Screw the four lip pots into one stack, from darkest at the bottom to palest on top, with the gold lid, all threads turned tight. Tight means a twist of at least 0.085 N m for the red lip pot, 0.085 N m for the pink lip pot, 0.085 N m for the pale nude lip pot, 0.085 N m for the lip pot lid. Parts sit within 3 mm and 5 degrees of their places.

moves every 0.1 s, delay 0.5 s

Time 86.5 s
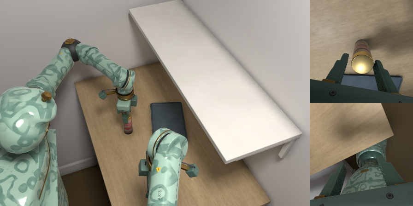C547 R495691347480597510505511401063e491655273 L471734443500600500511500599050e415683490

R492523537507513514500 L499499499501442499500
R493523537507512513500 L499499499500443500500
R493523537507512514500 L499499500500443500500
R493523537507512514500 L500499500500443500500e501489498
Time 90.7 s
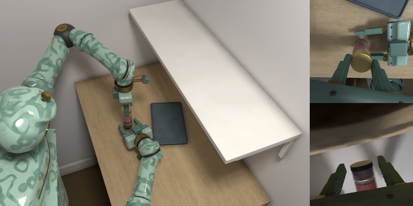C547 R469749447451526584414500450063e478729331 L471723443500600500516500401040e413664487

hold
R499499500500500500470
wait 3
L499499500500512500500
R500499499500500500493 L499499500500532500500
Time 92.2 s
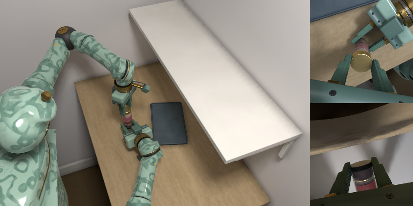C547 R469749447452527583413500450039e478729331 L471723443500600500458500409040e413668488

L500499501500554501500
L500499500500554501500
L500499500500554501500e502505500
L500499500500554501500
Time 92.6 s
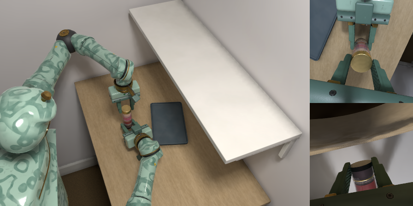C547 R469748447452526584413500450039e478729331 L470723444501600500407501464040e413672489

R499499499 L500499500500554501500
L500500501500555501500
R498499499501498499500 L501500501500555500500
L501500500500555500500
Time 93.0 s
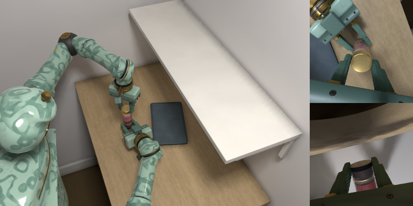C547 R469748447452526584413499450039e478729331 L471723444501600500412501548040e414676490

L501499500501555500500
L501499500501555500500
L500500499501555500500
L500500499501555500500
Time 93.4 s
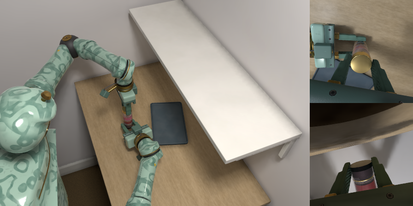C547 R470749447452526584413499451039e478729331 L471723444500600499471501596040e414678490

L500500499500555500500e503507499
L500500499500555501500
L500500499500543500500
L500500499500522500500
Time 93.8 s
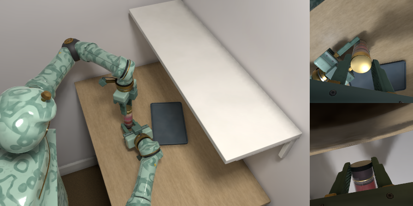C547 R470749447452526584413499451039e478729331 L471723444500600499546501589040e415682490

L499500499500507500500
hold
hold
R499499499500499500523
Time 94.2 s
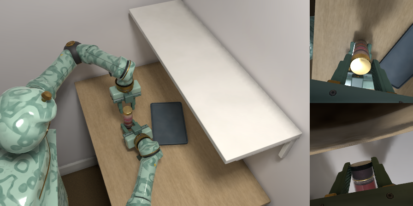C547 R469749447452526584413500450039e478729331 L471723443500600500595500532040e417686489

hold
hold
R500499500
R503498495 L500500500
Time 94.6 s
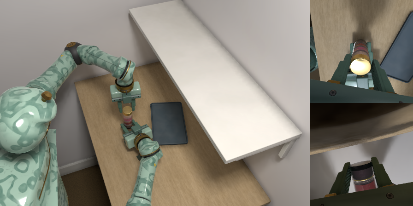C547 R469749447452526584413501450039e478729331 L471724443500600500598500522040e417687489

R507495486 L500504500
R512493476 L500509500
R517491469 L499513499
R519489466 L499515500501500500500
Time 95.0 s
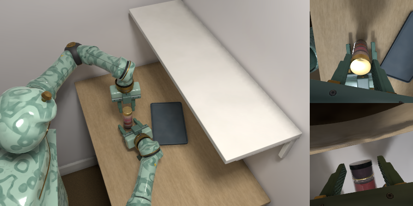C547 R469748447451526583414501450062e478729331 L471724443500600500598500521040e417687489

R519488465 L499515500
R517489468 L499511499
R514492475 L499507499
R508495485 L499503500
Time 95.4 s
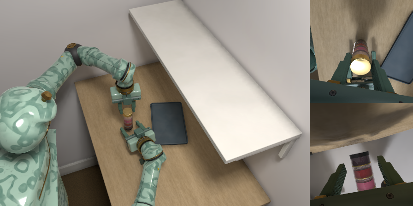C547 R473746440452526584414501450062e481729326 L471727443500600499598500521040e417688489

R503498493
hold
hold
hold
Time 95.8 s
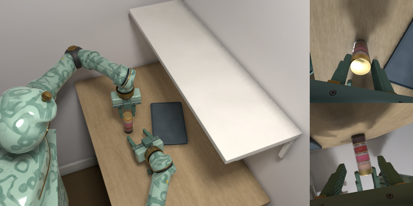C547 R481742427452526584413501450062e487728313 L471732443500600500598500521040e416691489

L500502500500500500531
hold
hold
hold
L495492500500498500500
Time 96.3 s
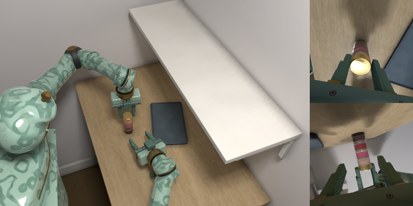C547 R483741424451526583414500450062e488728309 L471733443501600500598499521040e416692489

L489481502500493500500
L481472504500489500500
L473469504500487500500
L469471503500488500500
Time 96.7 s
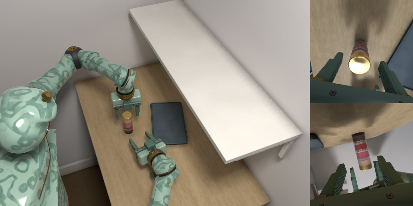C547 R483741424451526583414500450062e488728309 L471733443500600500598500521071e416692489

L470473503500489500500
L478481502500492500500
L489491500
hold
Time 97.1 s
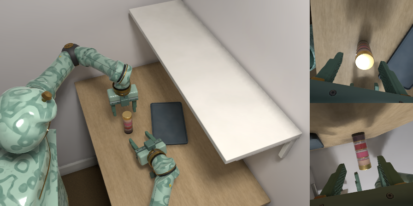C547 R483741424451526583414500449062e488728309 L469728444500600500596500527071e412688490

hold
L499500500
hold
hold
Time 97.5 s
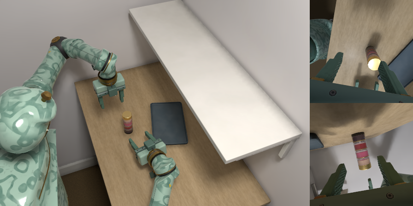C547 R482741424451526583414500449062e488728309 L456716446501600500590499544071e403682492

L500499500
hold
hold
hold
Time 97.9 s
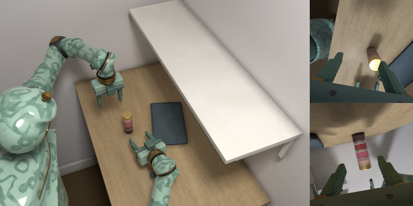C547 R483741424451526583414500449062e488728309 L455716446501600500590499544071e403681492

hold
hold
hold
hold
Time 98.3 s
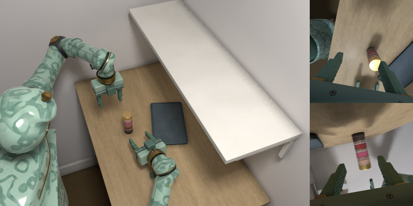C547 R483741424451526583414500449062e488728309 L455716446501600500590499544071e403681492

hold
hold
hold
hold
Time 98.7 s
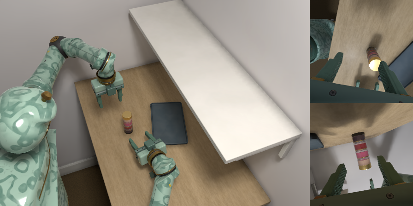C547 R483741424451526583414500449062e488728309 L455716446501600500590499544071e403681492

done
